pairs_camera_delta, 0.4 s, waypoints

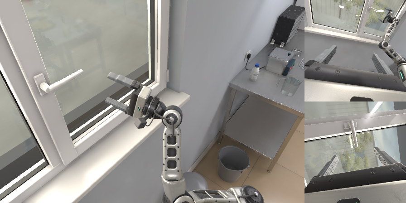R -129 -37 734, -91 -40 7, 21 -60 -78, 110. L 40 631 336, -57 -49 66, 82 -42 39, 110. Camera 2093, -1 -75 -67

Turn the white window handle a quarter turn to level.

done
